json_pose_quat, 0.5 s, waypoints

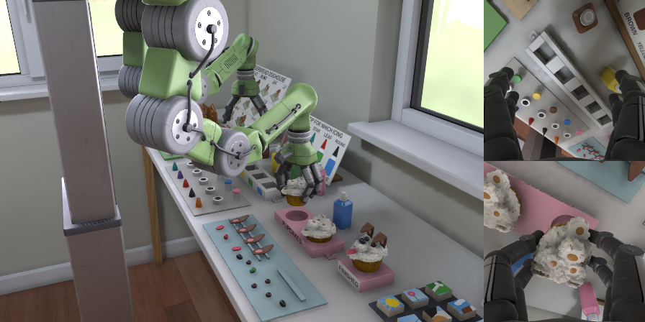R 410 0 90, 1 0 -100, -45 89 -1, 49, tips 18 -33 147, 18 32 147, -18 31 146, -18 -31 147. L 437 454 162, 0 0 -100, 76 -65 0, 126, tips 18 74 147, 18 -74 147, -18 -74 147, -18 74 147. Base. Camera -118 -1010 639, 32 87 -37, 94 -35 -2
{"right": {"position": [0.410, 0.000, 0.090], "rotation": [0.003, -0.234, 0.972, -0.003], "gripper": 0.049, "thumb": [0.018, -0.033, 0.147], "index": [0.018, 0.032, 0.147], "middle": [-0.018, 0.031, 0.146], "ring": [-0.018, -0.031, 0.147]}, "left": {"position": [0.437, 0.454, 0.162], "rotation": [0.000, -0.907, -0.420, 0.000], "gripper": 0.126, "thumb": [0.018, 0.074, 0.147], "index": [0.018, -0.074, 0.147], "middle": [-0.018, -0.074, 0.147], "ring": [-0.018, 0.074, 0.147]}, "base": [0.000, 0.000, 0.000]}

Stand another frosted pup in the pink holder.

{"right": {"position": [0.410, 0.001, 0.055], "rotation": [-0.001, -0.224, 0.975, -0.003], "gripper": 0.047, "thumb": [0.018, -0.031, 0.147], "index": [0.018, 0.031, 0.147], "ring": [-0.018, -0.030, 0.146]}, "left": {"position": [0.438, 0.454, 0.162]}}
